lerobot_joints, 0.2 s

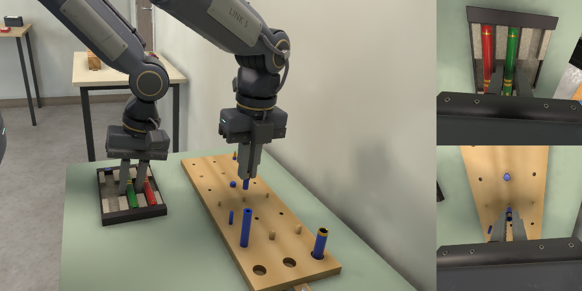R joints 8 62 19 65 -42 63 -66, 610 -180 68, 0 0 -100, 100 0 0, 9. L joints -59 80 -41 85 41 54 99, 406 -77 6, -19 1 -98, -98 -1 19, 19. Torso joints 542. Base. Camera 347 -657 374, 35 83 -43, 93 -36 6
{"right_j1.pos": 7.8, "right_j2.pos": 61.5, "right_j3.pos": 19.1, "right_j4.pos": 65.0, "right_j5.pos": -42.0, "right_j6.pos": 63.0, "right_j7.pos": -65.7, "right_grip.pos": 8, "left_j1.pos": -58.6, "left_j2.pos": 79.5, "left_j3.pos": -41.2, "left_j4.pos": 84.5, "left_j5.pos": 41.0, "left_j6.pos": 54.3, "left_j7.pos": 98.7, "left_grip.pos": 17, "t1.pos": 542.2, "forward.pos": 0.0, "left.pos": 0.0, "turn_left.pos": 0.0}

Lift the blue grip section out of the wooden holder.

{"right_j1.pos": 7.8, "right_j2.pos": 61.5, "right_j3.pos": 19.1, "right_j4.pos": 65.1, "right_j5.pos": -42.0, "right_j6.pos": 63.0, "right_j7.pos": -65.7, "right_grip.pos": 0, "left_j1.pos": -58.6, "left_j2.pos": 79.6, "left_j3.pos": -41.3, "left_j4.pos": 84.2, "left_j5.pos": 41.0, "left_j6.pos": 54.5, "left_j7.pos": 98.9, "left_grip.pos": 17, "t1.pos": 542.2, "forward.pos": -0.2, "left.pos": -0.2, "turn_left.pos": 0.0}
